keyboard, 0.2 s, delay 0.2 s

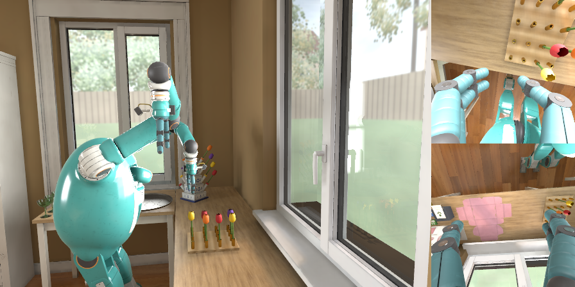R -176 99 910, 0 100 0, -11 0 99, 126, tips 0 -75 146, 12 74 147, -12 74 147. L -135 391 1469, -1 99 14, 22 14 -96, 46, tips 0 32 145, 12 -31 146, -12 -31 147. Base. Camera 656, 0 10 99, 100 2 0

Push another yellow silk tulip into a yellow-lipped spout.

L> d2 f17 s39 k3 e8
